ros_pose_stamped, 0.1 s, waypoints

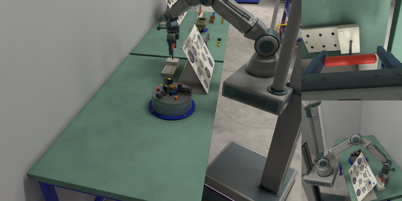R 649 -6 960, -4 -3 -100, 41 -91 2, 110. Base. Camera -357 1366 1679, 56 -62 -55, -76 -65 -4
pose: {position: {x: 0.6493, y: -0.0061, z: 0.9602}, orientation: {x: 0.977, y: 0.211, z: -0.021, w: 0.013}}
gripper: {position: 0.1100}
base: {forward: 0.0000, left: 0.0000, turn_left: 0.000}

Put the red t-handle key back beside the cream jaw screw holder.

pose: {position: {x: 0.6494, y: -0.0060, z: 0.9647}, orientation: {x: 0.978, y: 0.209, z: -0.022, w: 0.011}}
base: {forward: 0.0000, left: 0.0002, turn_left: 0.000}
